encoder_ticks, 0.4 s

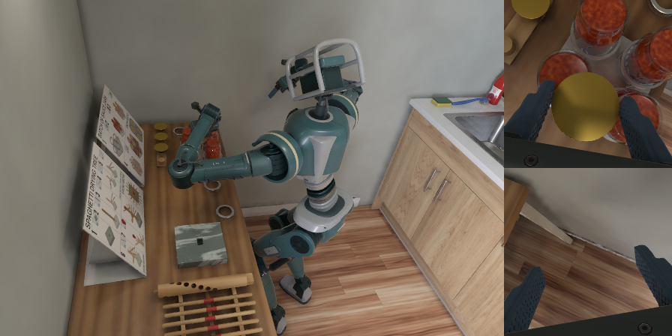R joints 63 76 -40 129 -104 92 49, 429 -321 235, 52 0 -85, -3 -100 -2, 88. L joints 73 51 -65 122 -116 83 45, 482 161 164, 49 -18 -85, -35 -94 0, 64. Torso joints 325. Base. Camera -485 1107 1082, 45 -64 -62, -76 -64 10
2766,2910,1595,3512,864,3093,2604,88,2875,2632,1304,3434,724,2990,2565,64,325,0,0,2048

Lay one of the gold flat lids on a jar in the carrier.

2765,2910,1595,3512,864,3092,2604,88,2871,2594,1292,3517,701,3031,2645,61,325,0,0,2048
